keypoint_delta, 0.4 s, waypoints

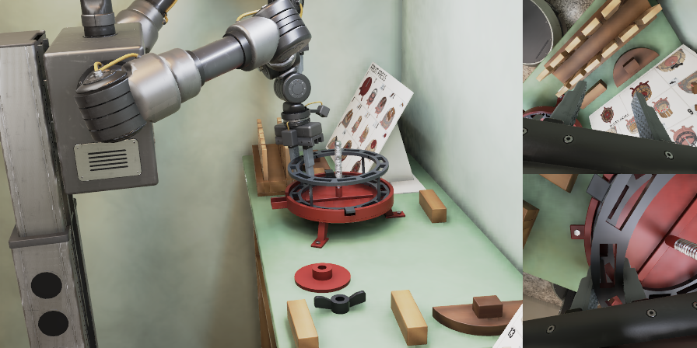R 70 572 1586, 9 99 -7, 76 -12 -64, 27. L 53 406 1882, 0 100 0, 77 0 64, 60. Base. Camera 676, -2 34 94, 100 6 0

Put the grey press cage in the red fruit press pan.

R498507501524496481484502515 L500500500
